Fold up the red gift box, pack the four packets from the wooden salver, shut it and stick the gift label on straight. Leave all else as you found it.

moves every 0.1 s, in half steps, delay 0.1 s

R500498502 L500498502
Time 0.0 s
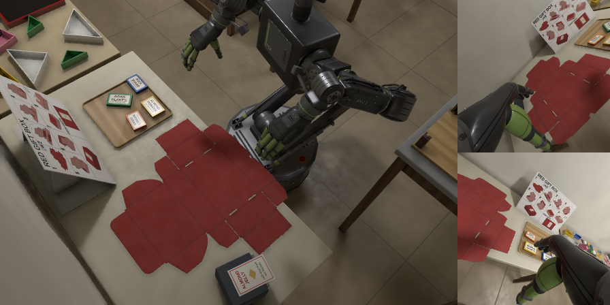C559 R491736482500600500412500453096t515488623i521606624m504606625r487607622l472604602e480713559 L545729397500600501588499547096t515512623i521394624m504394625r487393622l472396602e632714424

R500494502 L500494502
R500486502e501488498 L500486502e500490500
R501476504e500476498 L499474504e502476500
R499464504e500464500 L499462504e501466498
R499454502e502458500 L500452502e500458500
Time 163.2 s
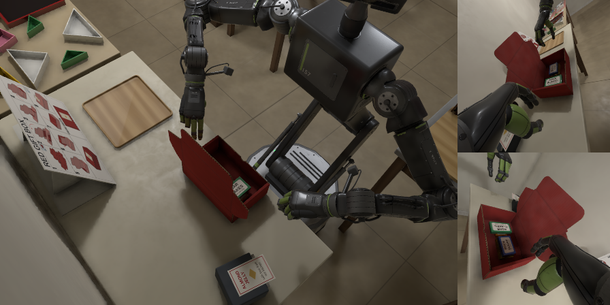C559 R488756428499599483496483402060t515509624i524584625m506584625r490540566l479539559e485726534 L559755358483598505594518471030t515476624i523431626m506431625r490460566l478461559e659737356

R500498502498498500500t500501500i500499500m500499500 Lt500499500i500502500m500501500
R496492501495488505500t500512500i500488500m500488500 L496492501497510505500t500497500
R490486502490476509500 L491484498495520512500t501491498i500504499m500503499r500500498l501500499
R484480504486464512500t500511500i500488500m500488500 L485478498492530517500t500497500i500502500m500501500r499500500l501500500
R481476505485456514500t500509500m500495500 L483476498488538519500t500501500i500499500r500500501
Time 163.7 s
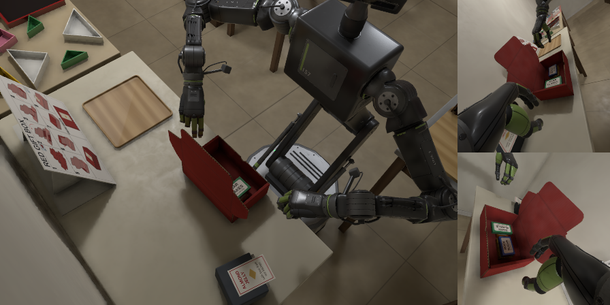C559 R486755428498597478509478403039t515519625i524574626m506573625r490540566l479539559e486725536 L557753357478597504589522461022t515470624i523434625m506432625r490460565l479461559e656739356

R478474503481454515500t500503500i500495500m500495500 L481474497486540520500m500500501r500500501l500500501
R478474503481454515500t500503500 L480476495488540519500
R478472503481452515500t500502499i500497499m500497499 L481476497489542521500
R480474503481452515500t500508498i499495499m500496499r500500498l500500499 L481474497489540521500
R480474501481452515500t500501500i499500500m500500501r499500500l500500501 L482474494488540519500
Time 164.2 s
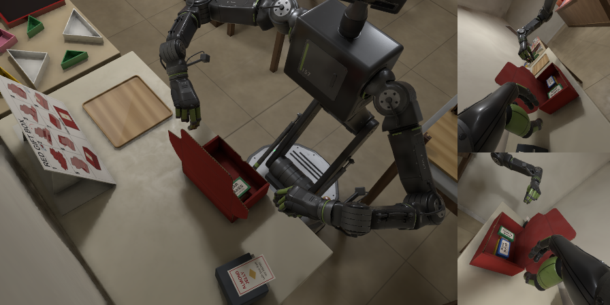C559 R480747428498592460552467421026t515526624i524567625m506567625r490540566l479539559e486728533 L551747356461592506562531428026t515473624i523432625m506433625r490460566l479461560e644743354

R478474501482452517500i500501501m500501501r500500501 L482474494488540519500
R478474501482452517500r500500501 L480474495489540521500
R478476503484452517500 L480476495489540521500
R478474501484452517500e486492444 L480476495488540519500
R478474501481454515500e483482440 L480474495486540520500
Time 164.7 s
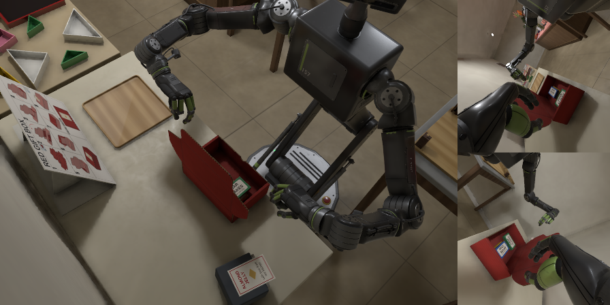C559 R474741427506584445585467460026t515526624i524567626m506567626r490540566l478539560e482729520 L544740354447583515523531408026t515473624i523432625m506433625r490460566l479461560e628742352

R478474501481454515500e486482436 L478474495487540522500
R477472498484454517500 L474472494489540521500e438468491
R470470481484456517500 L454472489490534517500e433446486
R472476462487460514500 L436478485491526513500e427436489
R488510445492476510500 L438516499496514507500e441470502
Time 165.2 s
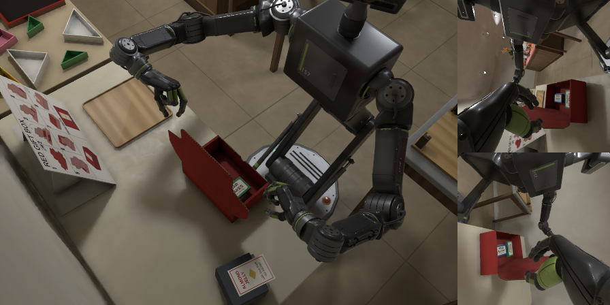C559 R467733424521575437597477505026t515526624i524567626m506567626r490540566l478539560e480721498 L534733352440575527485522404026t515473624i523432625m506433625r490460566l479461560e611731349

R507550438499492504500 L450556515499504502500e468512514
R516562457 L470566520
R515550480 L488548517
R510526498 L499522511
R504508501 L500504506
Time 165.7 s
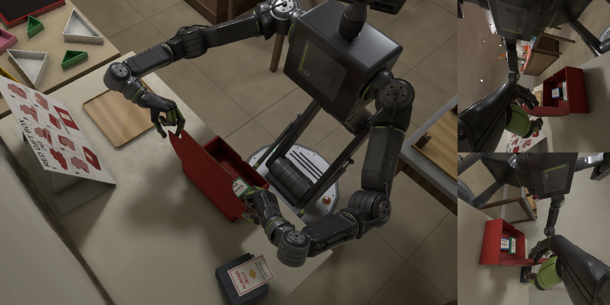C559 R468745413524574438597479512026t515526624i524567626m506567626r490540566l478539560e482725490 L524745355439574528480520404026t515473624i523432625m506433625r490460566l479461560e607735352

L500498502
hold
R502498501500502500500 L502498501500498500500
R507498504500514498500 L503498505502486500500
R510496506501526496500 L506498509504474499500
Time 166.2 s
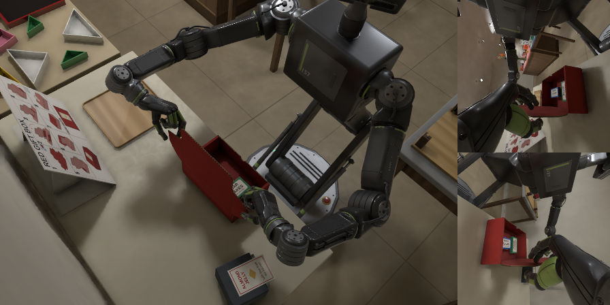C559 R468745413522574437597479510026t515526624i524567626m506567626r490540566l478539560e482727493 L524745355439574527482521404026t515473624i523432625m506433625r490460566l479461560e609736352

R512496507500532494500 L509496512506468499500
R514496507500534494500 L507496513506468499500
R514498507500532494500 L507496513506468499500
R512498505500532494500e503512553 L507496513508468498500
R514496505502530491500 L505496511510470498500
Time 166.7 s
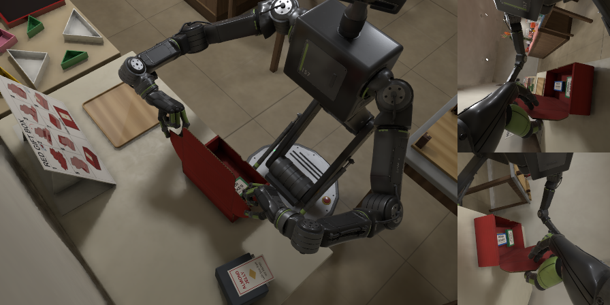C559 R471745414507575434595474481027t515526624i524567626m506568626r490540566l478539560e482733509 L525745357435575512512526404027t515474624i523432625m506433625r490460566l479461560e622743352

R514496505503530489500 L503498512509470496500
R511496503503530489500 L503496514511472495500
R513496503503528489500m500499499 L505496513511472495500
R513496503505528488500t501503500 L503496512511472495500
R513496501505530488500t502504499m499499499 L503496514511470495500t502497500e531496499
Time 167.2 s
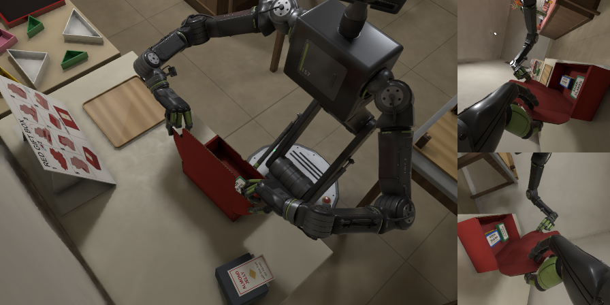C559 R473745415496577437583467454029t514523625i524567626m507568625r490540566l478539560e484734519 L526745360436577501539533414029t514476624i523432625m507432626r490460566l479461560e630745353

R515498500505530486500 L504496516513470495500t503496500
R517496502504530483500t503506499 L504498516517470494500t503495500
R517496502504530483500t504506500 L502498516519470493500
R516496500505528480500t504506500 L501498518519472493500t503494499
R516498498503528479500t504506499 L501498518521472495500t504495499m500501499
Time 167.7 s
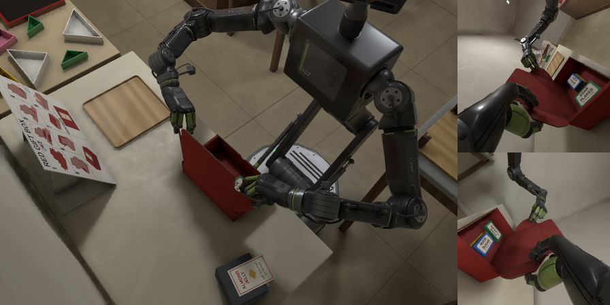C559 R477744415491582443561459432028t514525625i524567626m506568625r490540566l478539560e485733527 L527744363442582496563541434028t514475625i523432625m506432626r490460566l479461560e637744353

R516498498500528477500e503488520 L498498517524474498500t504495499
R516498498500526475500 L498498515524474498500t503495499
R516498496500524475500t504505499m500498500 L498498515524474498500
R516498496498524476500 L496498516525476500500m499501500
R515498494496524474500 L496498516525478502500
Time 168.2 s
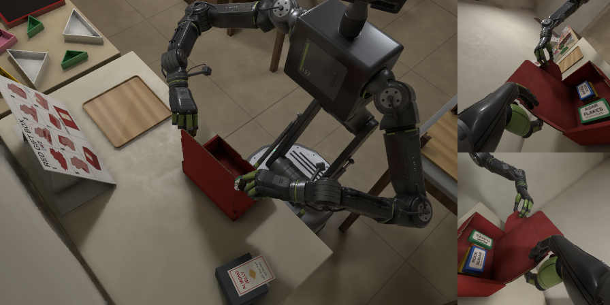C559 R481744414496584445532449420026t515527624i524567626m506568625r490540566l478539560e486731532 L526744367445584500577550462026t515473624i523432625m507433625r490460566l479461560e640745354

R513498495496524474500m500498500 L495498514526478504500
R513500495494524475500 L495500514526476506500
R513500493490522476500 L495500514525478508500t502497500
R510500491488522478500 L493500512523478511500
R510500491488522478500t502503500 L491500513523478511500
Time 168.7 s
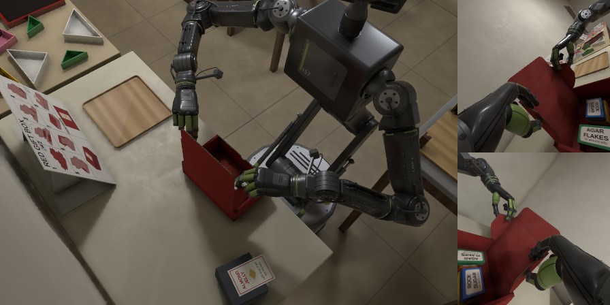C559 R484744412503580440502440420025t516527624i524567626m506568626r490540566l478539560e487732534 L525744371440580508579560491025t515473624i523432625m506433625r490460566l479461560e641752359

R512500491486520477500t501503500 L493502512521480511500t502498500m501501500
R512500491484520479500 L492502510519480512500
R508500492486518485500t501502500 L492502508516482513500t502499500
R506500490486518487500 L492502508514482513500t502500500
R508500490484520485500 L492502508514482515500m500499500
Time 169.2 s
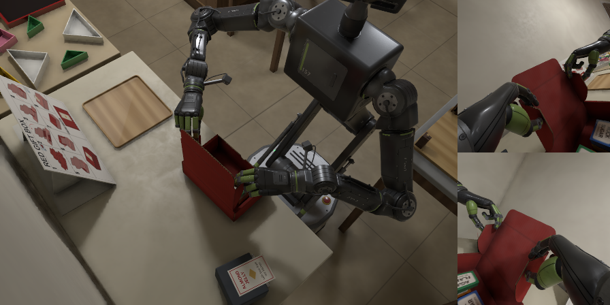C559 R486744409504571430477432430025t516528624i524567626m506567626r490540566l478539560e493745533 L522744374430571510571568517024t515472624i523432625m507433625r490460566l479461560e639765370

R507500488482522486500t501501499 L490504509515480517500
R508498490483520490500 L490502509512480516500t502500500
R511484501496504499500 L501486512502496501500t502501500
R513472517512486507500 L516472513491512488500m499501500
R508472533518478516500t502501500 L534472504483520482500
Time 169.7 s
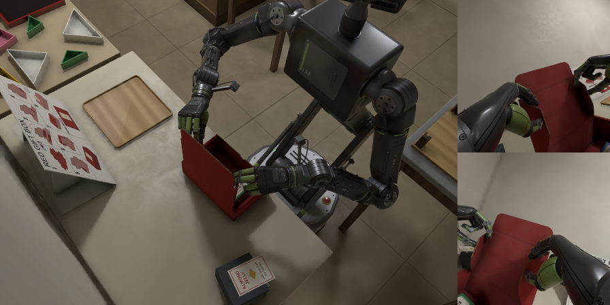C559 R489742408502564423466428439025t515527624i524567626m506566625r490540566l478539560e498752531 L520742376424564508563572529026t516473625i523432625m507432625r490460566l479461560e636771377

R503482545519476518500 L547482497481524482500t501500500m500501500
R500486549519476518500m500501500 L552486493479524483500
R496488549519480518500t499499501 L548486492480522485500t499500500
R496492532511488512500 L530490497489514490500t498500500
hold
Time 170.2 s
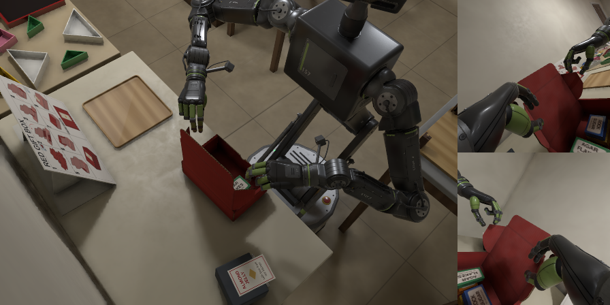C559 R489739420504577436490437423025t516527624i524567626m506567625r490540566l478539560e490727544 L532739375437577509577563503026t516474625i523432625m506433625r490460566l479461560e649752361

hold
hold
hold
hold
R502496501
R502496501
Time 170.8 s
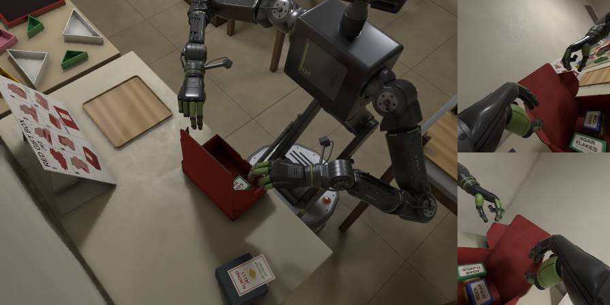C559 R488739420504577437491437423026t516527625i524567626m506567625r490540566l478539560e490727544 L533739375437577510578563502026t515474625i523432625m506433625r490460566l479461560e649751361

hold
hold
R489496499508496492500t499489500i500511500m500511500 L500494490508504492500t500512500i500489500m500488500
R475492498518492481500t499485500i500515500m500515500 L499490478518508481500t500515500i500486500m500485500
R464488495526486471500e476484461 L496488466528510472500
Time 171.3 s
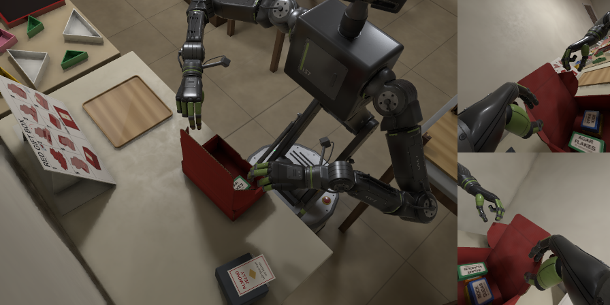C559 R486738420511581442489443419043t515519625i524576626m506576625r490540566l478539560e488725541 L532738373443581517582557504044t515482625i523424626m507424625r490460566l479461560e647748358

R459486494532482463500e471490441 L494486460533512467500
R457482492534482463500e471498427 L494484458537514466500t500502500
R455484493532482463500 L492484459537514466500
R450486488534482463500 L486486452537514466500
R449492478532484465500 L476492452533514467500
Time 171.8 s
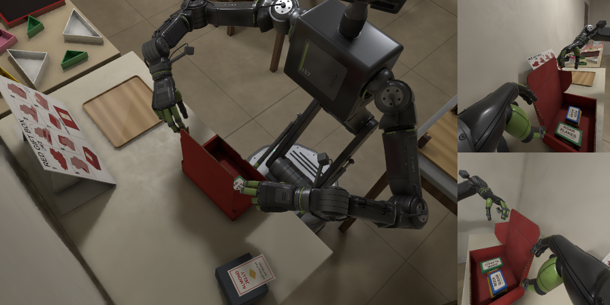C559 R474735418549583473490474404055t514512625i524582626m506582625r490540566l478539560e481724520 L531735362475583550596526506056t515489625i523419625m506418625r490460566l479461560e631740351

R464508453523490476500 L453510469521510478500
R486528437512494489500 L437526489510504489500
R514534451 L452532516
R538528478499502502500 L479528538499498502500
R557518506487504505500 L506518558495496514500
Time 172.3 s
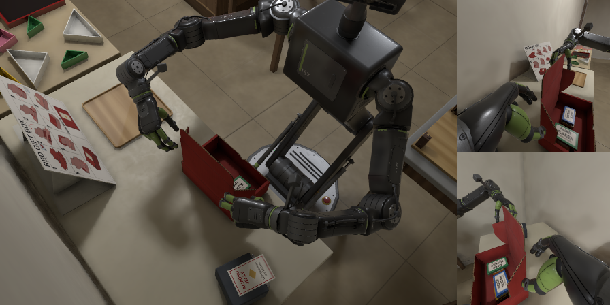C559 R473741407560579484493485401055t514512625i524582626m506582625r490540566l478539560e480725502 L519741362486579560599515503055t515489625i523419625m506418625r490460566l479461560e616740352

R563510521477506506500e508530572 L521510567494494524500
R549504514480510501500e509522560 L515504552499490519500
R532504502489514497500 L501502531505488511500
R519506495493510498500t501501500 L497504519501492506500t501498500i501500500
R520508499494502501500 L501508520497498505500
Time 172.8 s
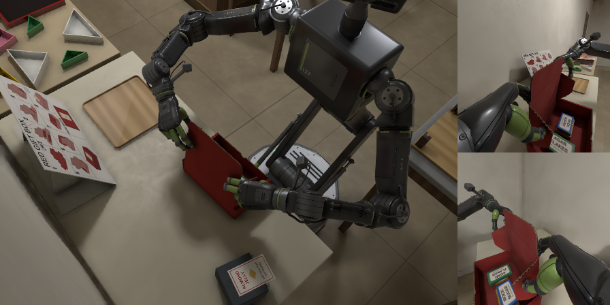C559 R484743408556577469485472405056t514511625i524582626m506582625r490540566l478539560e482730516 L521743373471577557595528511057t515490625i523418625m506418625r490460566l479461560e626747355

R523508509494498508500t502502499 L510512522494502508500
R523514517493496512500 L518516522490504511500
R523518519489496513500 L520518522486502512500t500498500i500501500
R523520519486498512500 L522520521486502512500
R523524519487498514500 L520526524486502512500
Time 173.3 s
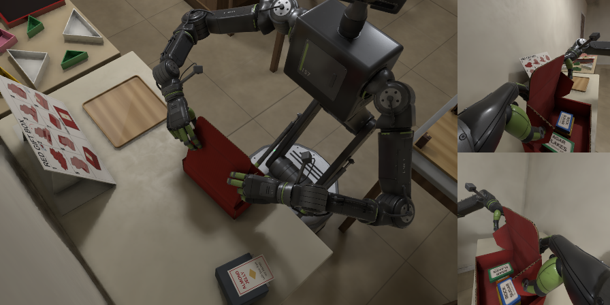C559 R490747412549579463491462408055t515512624i524582626m506582625r490540566l478539560e484733523 L524748378464579550592538506056t515488625i524417625m506418625r490460566l479461560e633751357

R521528519487498516500 L520530522484502512500i500502500
R519528518487498516500 L519530518484502512500i500503500
R518528516487500516500t500501501 L517530516484502512500t500498499
R514530515487500516500 L516532515483502513500
R512530514488500517500 L515534511482500511500i499503500
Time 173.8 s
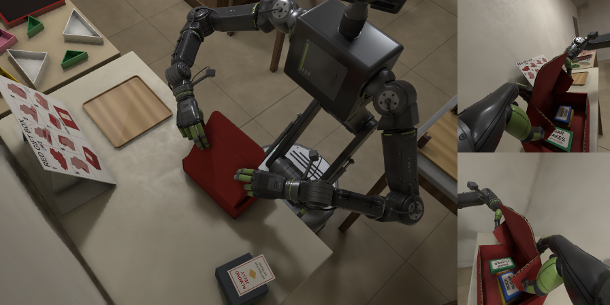C559 R494756416537581454498451413056t516511624i524582626m506582625r490540566l478539560e488737532 L529756382455580539587549498055t515488624i524417625m506418625r490460566l479461560e642755361

R507528513489500515500t499501500i500499499 L514532507484500510500
R503526514491500513500 L513528503486500512500i499504500
R502520510492500510500 L512522499488500509500t500500501
R502516508494500510500t500502500i500499500 L510518498491500504500
R501508504 L506510499494500501500t500501501
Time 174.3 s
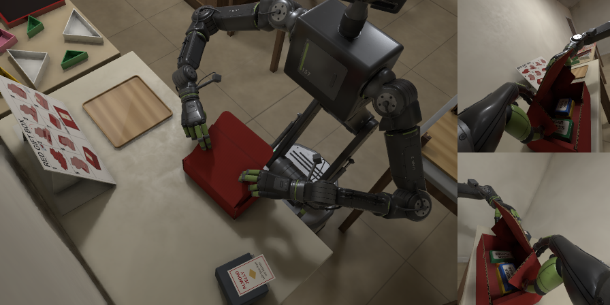C559 R494762419528581448505444417056t515512624i524582625m506582625r490540566l478539560e492740537 L531762383448580530582556492055t515487624i524417625m506418625r490460566l479461560e649757365

R502502501499500502500 Lt500501500i500504500
Ri500498500
Rt500501500
Li500504500
Ri500498501
R496484507t500488500i500511501m500512500
R482460519502502501500t500485500i499514500
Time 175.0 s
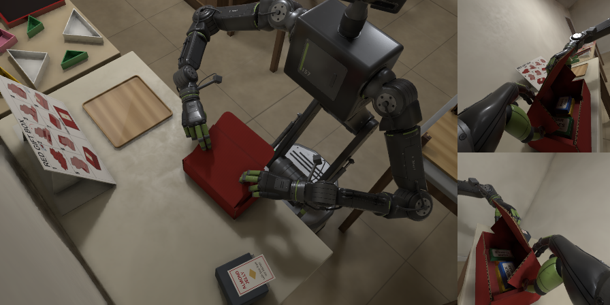C559 R494762419527580447505444417056t515512625i524582626m506582625r490540566l478539560e492740537 L531763383448580529582556492055t515488624i524418625m506418625r490460566l479461560e649757365

R480436519509510504500t500488500e484446518 L502500501i499504500
R491422506516520504500t500496500i500504500e474424511
R501416498520528507500m500501500e473426501
R517424485522530507500t500501500i500499500e476464471
R534436473522532507500e474494438
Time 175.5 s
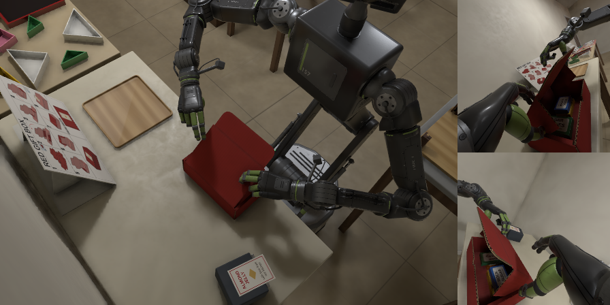C559 R491745421515588455494455411081t515499625i524595626m506594625r490540566l478539560e486725537 L532763383448580529582556492055t515488624i524418625m506418625r490460566l479461560e649757365

R547446464522534507500
R572456449523536509500 Li500505500
R595472435523534509500
R609488433521530509500
R612502443517526508500e513468321
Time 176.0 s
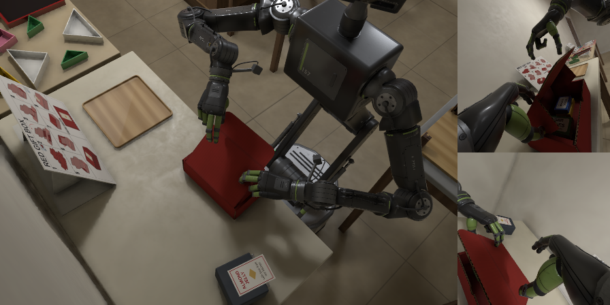C559 R509734408497596472468473409080t515499625i523595625m506594625r490540566l478539560e480724499 L531763383448580529582556492055t515488624i524418626m506418625r490460566l479461560e649757365

R593508460512520505500e522470365
R562508476507512502500
R531506490504504501500
hold
hold
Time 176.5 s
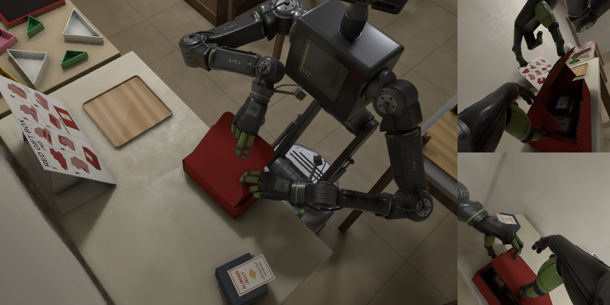C559 R526736400491598481458479412080t515499625i523595625m506594625r490540566l478539560e484720477 L532763382448580529582556492055t515488624i524418626m506418625r490460566l479461560e649757365

R501498504500500500500
hold
hold
R500498502
Li499504499
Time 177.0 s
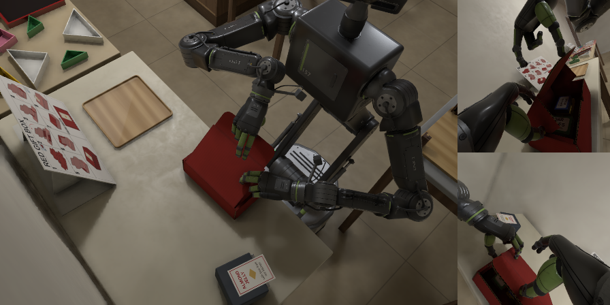C559 R526736400491598481458479412080t515499625i523595625m506594625r490540566l478539560e485720477 L532763382448580529582556492055t515488624i524419625m506418625r490460566l479461560e649756365

R499500502
hold
hold
R499498502 Li500503500
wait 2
R503500505 L498486476498504499500t500503500i501500500m500498500
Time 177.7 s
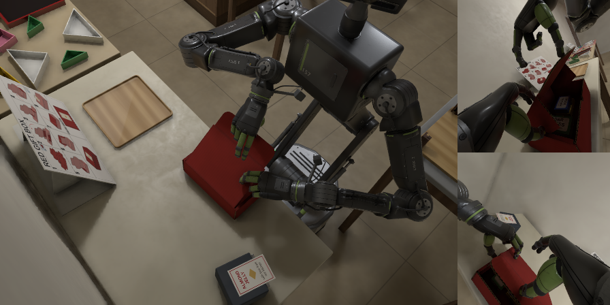C559 R525737400491598481458479412080t515499625i523595625m506594625r490540566l478539560e484720477 L532763382448580529582556492055t515488624i523419625m506418625r490460566l479461560e649757365

R506504507 L491476449495510497500
R508512508 L465484433492524492500t500502500i501497500m500498500
R509520512 L435500432486540487500
R513536517501500498500 L425504438484544487500i500497500
R518548522t502499499 L427504446484542487500
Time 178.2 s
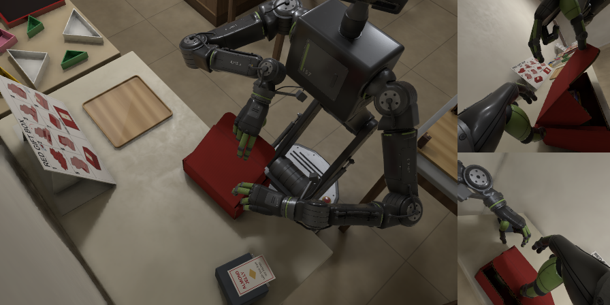C559 R527740402491598482458479412080t514500625i523595625m506594625r490540566l478539560e485723478 L522761367461586533581549469059t515491624i524417625m507416625r490460566l479461560e626752357

R522560523504500499500 L431518464484538487500
R522568523505500497500 L431538486487534489500
R519570520505500497500t501498500e506536515 L439562521490522494500
R514566515 L454574555495508497500
R511556512 L479566563
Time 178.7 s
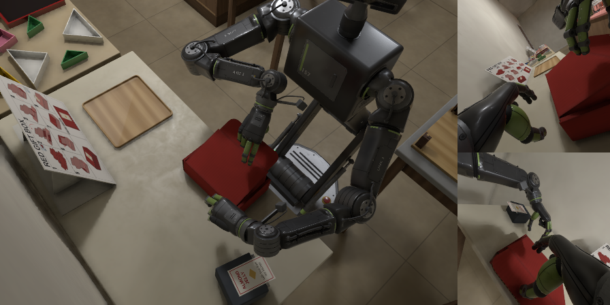C559 R532758407493599486457485411079t516500624i523595625m506594625r490540566l478539560e487733481 L505772364478592533571538441060t515491624i524416625m507416625r490460566l479461560e598747361

R508546508497500503500 L501544553
R506534507485500508500 L510520532
R504526507470500514500t500499500 L508506515
R502520508465500517500
R498516507465500517500e505528538
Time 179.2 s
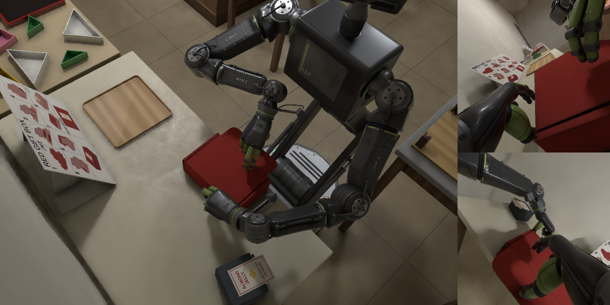C559 R534769408486595472459469414082t516498624i523595625m506594625r490540566l478539560e489742488 L504781374478592532572537441060t515491624i524416625m507416625r490460566l479461560e601752364

R495514503468500514500 L500498502
R491514498472500513500t499502501
R485514491478500512500t499503501
R483514488485500508500t499504501
R490506492495500503500
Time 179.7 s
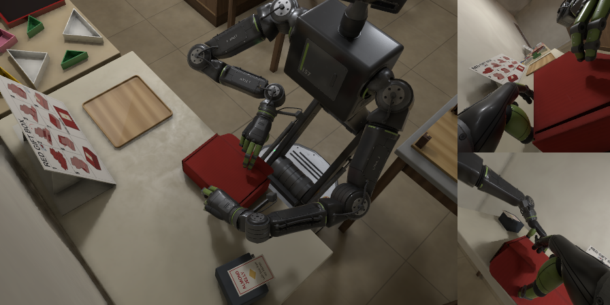C559 R532771407476584451464445424084t516495624i523595625m506594625r490540566l478539560e490747495 L504781374478592532572537442060t514491624i524416625m507416625r490460566l479461560e601752364

R500496500504502499500t499507501
R510482506511502495500t499507501 Lt502500500i500500501
R515470511516500492500t499508501e493478471
R513456509518500491500
R510444506520500491500t500504500
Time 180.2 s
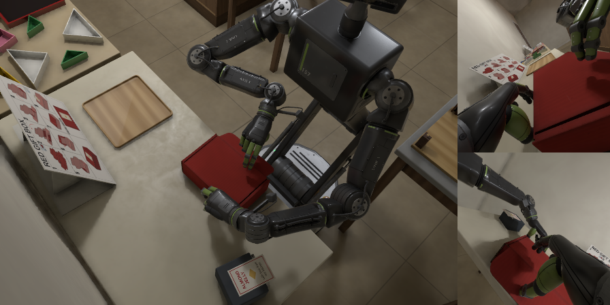C559 R533768408480589459461454420078t514501625i523595625m506594625r490540566l478539560e489743490 L504781374479592532572537441060t514491624i524415626m507416625r490460566l479461560e601752364

R504438501520500491500 Lt502500500
R499430496520500491500t500498499e489448457
R497424495518500491500t500496499e490442459
R497420497515500494500t501496500e493444463
R500442500509500496500e494462477
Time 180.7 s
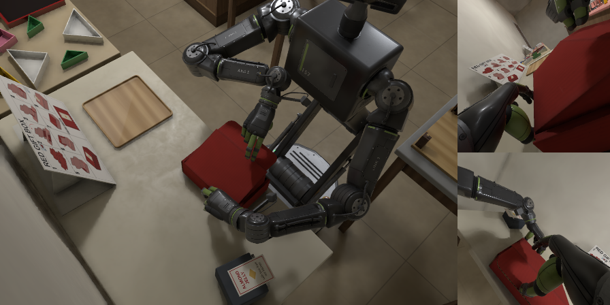C559 R534750408488596476458473413078t514501624i523595625m506594625r490540566l478539560e487730479 L504781374479592532572537441060t515491624i524416626m507416625r490460566l479461560e601752364

hold
hold
R500498502 Lt500500501
hold
R502498501
Rt500499500 Lt500499500
